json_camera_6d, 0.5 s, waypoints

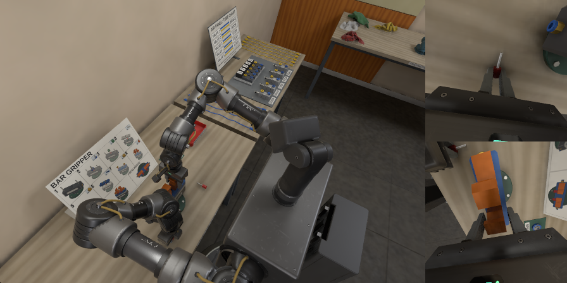R -166 177 1055, -9 64 76, -88 -41 24, 48. L -173 407 1039, -9 64 76, 48 -65 60, 15. Base. Camera 1886, 9 -64 -76
{"right": {"position": [-0.166, 0.177, 1.055], "rotation": [-0.468, 0.650, -0.599, -0.879, -0.413, 0.238], "gripper": 0.048}, "left": {"position": [-0.173, 0.407, 1.039], "rotation": [-0.875, -0.417, 0.246, 0.476, -0.646, 0.596], "gripper": 0.015}, "base": [0.000, 0.000, 0.000]}

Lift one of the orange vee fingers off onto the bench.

{"right": {"position": [-0.166, 0.177, 1.055], "rotation": [-0.466, 0.652, -0.599, -0.880, -0.411, 0.238], "gripper": 0.022}, "left": {"position": [-0.173, 0.407, 1.039], "rotation": [-0.875, -0.418, 0.246, 0.476, -0.646, 0.597], "gripper": 0.034}, "base": [0.000, 0.000, 0.000]}
